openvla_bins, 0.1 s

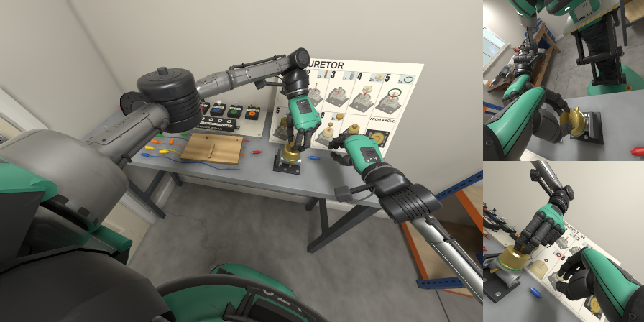R 278 -31 485, -1 -3 100, -7 -100 -3, 8, tips 15 35 124, 21 58 125, 4 58 125, -12 59 122, -28 61 110. L 165 -54 507, 5 65 75, -30 -71 64, 18, tips 15 -30 124, 24 -62 125, 6 -64 125, -10 -42 56, -22 -42 51. Base. Head 21 45. Camera 467, -3 -64 -77

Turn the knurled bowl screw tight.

128 128 128 128 128 128 21 128 128 128 128 128 128 128 128 128 128 128 128 128 128 128 128 128 128 128 126 127 9 129 134 130 129 125 128 128 125 129 127 129 129 128 128 128 128 128 128 128 128
